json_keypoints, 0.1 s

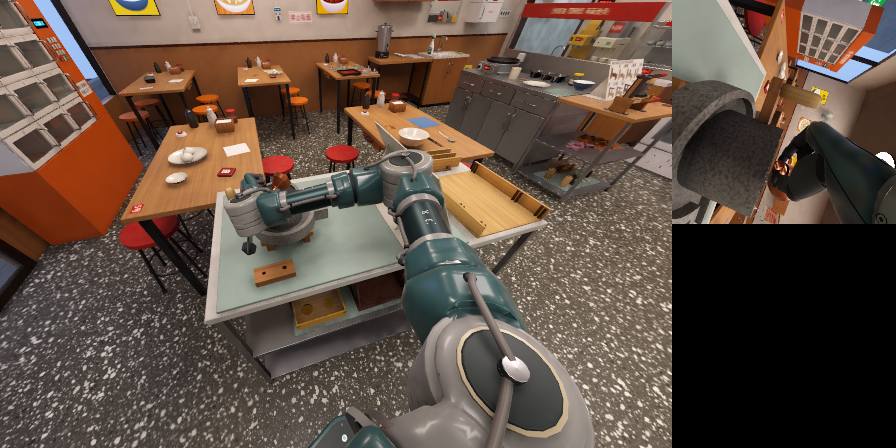R 642 -283 1003, 31 -87 -39, 94 33 1, 7, tips 16 30 124, 16 59 125, 7 45 62, -10 43 56, -22 42 50. Base. Head -42 44. Camera 115 -59 1393, 53 -48 -70, -67 -74 0
{"arm": {"points": [605.3, -178.6, 1049.2, 629.7, -287.4, 1002.8, 654.9, -278.6, 1003.1], "thumb": [16.1, 30.3, 124.4], "index": [15.6, 58.9, 125.5], "middle": [6.9, 45.1, 61.9], "ring": [-9.9, 42.8, 55.6], "little": [-22.1, 41.5, 50.4]}, "base": [0.0, 0.0, 0.000], "head": [-0.734, 0.766]}

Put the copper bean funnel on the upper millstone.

{"arm": {"points": [605.9, -176.8, 1036.8, 633.2, -285.3, 992.2, 652.1, -278.8, 992.4], "thumb": [17.1, 44.2, 120.2], "index": [17.7, 45.0, 120.5], "middle": [6.7, 45.2, 62.2], "ring": [-10.0, 42.2, 56.2], "little": [-21.6, 41.5, 50.8]}, "base": [0.0, -0.1, 0.000]}
